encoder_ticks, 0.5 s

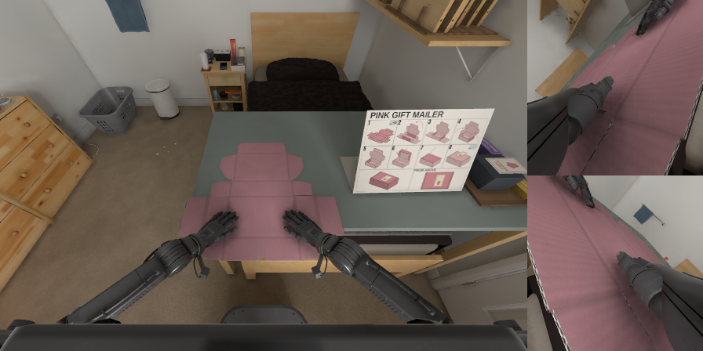R joints -10 39 -35 113 16 -29 12, 379 -121 767, 21 16 -96, 79 56 26, 26, tips 47 87 62, 23 121 80, 3 131 83, -15 123 81, -33 103 73. L joints -11 44 -35 116 12 -30 19, 374 140 775, 21 -14 -97, -81 54 -25, 23, tips 47 -87 63, 23 -118 84, 4 -127 88, -14 -119 85, -34 -103 72. Torso joints 772. Base. Head 0 52. Camera 126 0 1436, 62 0 -79, 0 -100 0
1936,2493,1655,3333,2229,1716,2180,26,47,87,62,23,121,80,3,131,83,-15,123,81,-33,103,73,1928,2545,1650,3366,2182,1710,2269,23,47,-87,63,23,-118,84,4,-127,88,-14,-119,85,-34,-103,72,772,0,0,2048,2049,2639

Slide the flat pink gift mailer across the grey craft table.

1941,2503,1653,3357,2236,1682,2182,9,47,87,62,23,116,85,6,121,93,-13,118,86,-34,104,71,2261,2741,1475,3291,2687,1663,1994,25,47,-87,62,23,-121,81,4,-129,87,-14,-121,82,-34,-103,71,772,0,0,2048,2049,2639
